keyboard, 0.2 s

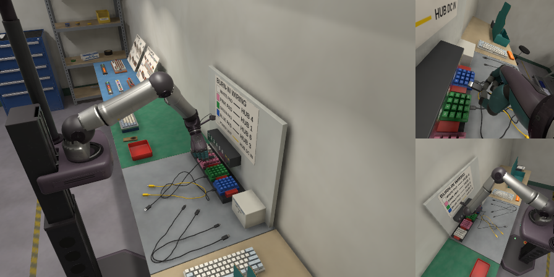R -19 876 1171, 25 97 -5, 13 -8 -99, 0, tips 18 36 106, 19 51 108, 7 43 71, -10 40 63, -22 40 57. Base. Camera 1838, -1 54 84, 100 2 0

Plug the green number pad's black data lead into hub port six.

> d13 w3 q2 j2
